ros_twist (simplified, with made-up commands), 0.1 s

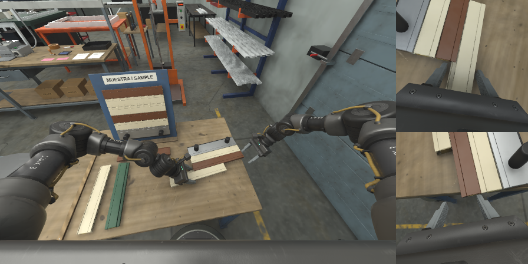R 526 -283 17, -16 53 -84, 96 29 0, 68. L 414 35 16, 16 -53 -83, -96 -29 0, 68. Base. Head 0 49. Camera 129 -1 678, 66 0 -75, 0 -100 0

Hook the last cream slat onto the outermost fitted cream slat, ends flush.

right_twist: {linear: {x: 0.000, y: 0.000, z: 0.000}, angular: {x: 0.00, y: 0.00, z: 0.00}}
right_gripper: {position: 0.068}
left_twist: {linear: {x: -0.013, y: 0.048, z: 0.004}, angular: {x: -0.04, y: 0.00, z: 0.00}}
left_gripper: {position: 0.068}
cmd_vel: {linear: {x: 0.000, y: 0.000}, angular: {z: 0.00}}
head: {pan: 0.00, tilt: 0.00}
